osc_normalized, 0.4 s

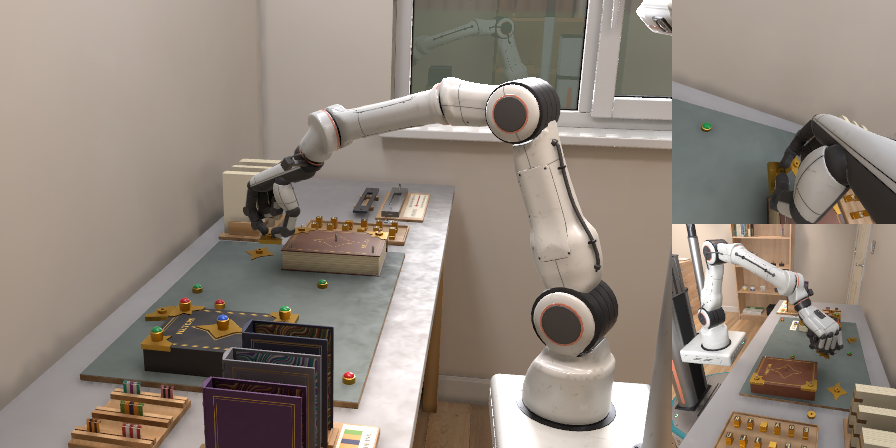R 661 -309 894, 6 -2 -100, 87 -49 6, 3, tips 24 48 155, 26 80 158, 9 64 88, -14 61 80, -31 60 72. Base. Camera 297 1259 1423, 13 -95 -30, -99 -14 1

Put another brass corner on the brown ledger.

[-0.224, -0.171, -0.026, 0.003, 0.006, -0.081, 1.00, 0.000, 0.000, 0.000, 0.000, 0.000, 0.000, 0.000, 0.000, 0.000, 0.000, 0.000, 0.000, 0.000, 0.000, 0.000, 0.000, 0.000, 0.000]
